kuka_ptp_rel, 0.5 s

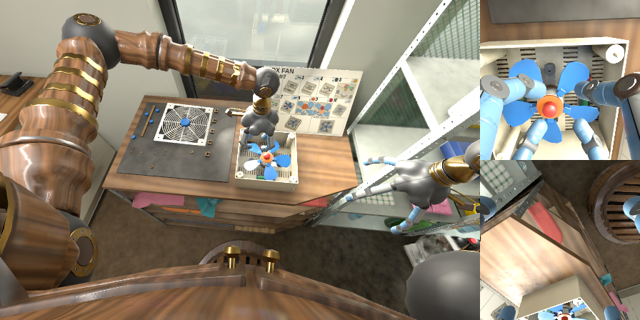R joints -69 -55 90 144 73 -109 -74, 366 -420 212, 9 15 -99, -25 96 12, 195, tips 0 -110 179, 109 0 179, 0 109 179, -109 0 179. L joints 22 90 -108 109 84 -73 -50, 575 -19 153, 0 1 -100, 73 68 1, 57, tips 0 38 179, 38 0 179, 0 -38 179, -38 0 179. Torso joints 412. Base. Head 6 60. Camera 101 3 819, 49 5 -87, 10 -100 0

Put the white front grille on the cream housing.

R: PTP_REL {A1 0.27, A2 0.14, A3 -0.12, A4 -0.16, A5 -0.13, A6 0.03, A7 -0.41}
L: PTP_REL {A1 11.63, A2 -0.66, A3 -2.00, A4 -3.47, A5 -0.53, A6 0.69, A7 16.95}
L: GRIP(57.9)
